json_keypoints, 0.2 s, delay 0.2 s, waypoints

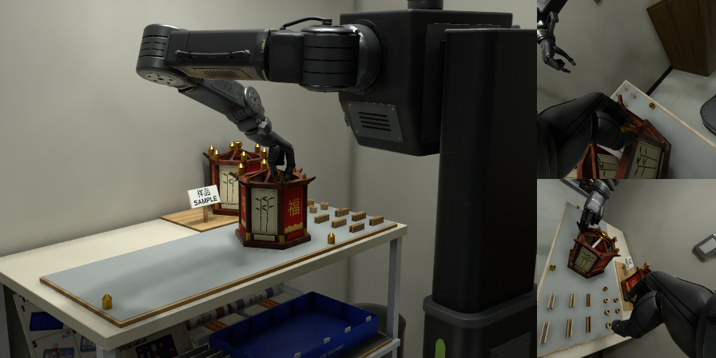R 545 -319 284, 0 0 -100, 51 86 0, 22, tips 12 16 104, 12 63 106, 5 36 62, -8 34 55, -18 33 50. L 450 18 190, 0 0 -100, 0 100 0, 12, tips 12 -31 104, 17 -55 105, 3 -55 105, -8 -34 56, -18 -33 50. Base. Camera -704 883 507, 79 -57 -22, -58 -81 0
{"right": {"points": [545.7, -318.8, 404.3, 534.5, -336.6, 284.4, 555.8, -300.9, 284.3], "thumb": [12.0, 15.7, 104.3], "index": [12.4, 63.4, 105.6], "middle": [4.9, 36.4, 62.1], "ring": [-7.9, 34.0, 55.2], "little": [-18.1, 33.0, 50.4]}, "left": {"points": [449.8, 18.1, 310.4, 449.7, 33.9, 190.4, 449.7, 2.0, 190.4], "thumb": [12.1, -30.6, 104.2], "index": [17.1, -55.3, 105.4], "middle": [3.0, -54.9, 105.5], "ring": [-8.4, -33.6, 55.8], "little": [-17.8, -32.8, 50.1]}, "base": [0.0, 0.0, 0.000]}

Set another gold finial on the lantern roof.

{"right": {"points": [545.4, -319.1, 404.3, 534.3, -336.4, 284.3, 556.1, -300.6, 284.4], "thumb": [12.2, 15.3, 104.3], "index": [12.1, 61.8, 105.3], "middle": [4.8, 36.4, 61.7], "ring": [-7.9, 33.0, 54.6], "little": [-17.9, 32.2, 49.7]}, "left": {"points": [449.4, 17.9, 308.8, 449.9, 28.0, 188.8, 449.9, 8.0, 188.8], "thumb": [12.0, -34.1, 103.2], "index": [17.8, -52.9, 105.5], "middle": [3.3, -53.3, 105.4], "ring": [-8.5, -34.1, 55.6], "little": [-17.4, -32.6, 50.3]}, "base": [0.1, 0.0, 0.000]}
